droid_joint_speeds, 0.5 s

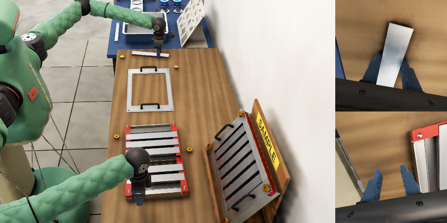R joints 101 78 -97 112 93 -92 30, 662 -515 107, 0 0 -100, -7 100 0, 35. L joints 92 78 -97 97 -90 84 13, 711 633 15, 0 0 -100, -11 -99 0, 36. Torso joints 576. Base. Camera 746 -1233 1154, 1 75 -66, 100 0 2

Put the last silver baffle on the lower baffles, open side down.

[0.00, 0.00, 0.00, 0.00, 0.00, 0.00, 0.00, 0.68, 0.06, -0.02, 0.09, 0.13, 0.03, 0.14, -0.11, 0.75, 0.000, 0.000, 0.000, 0.000]
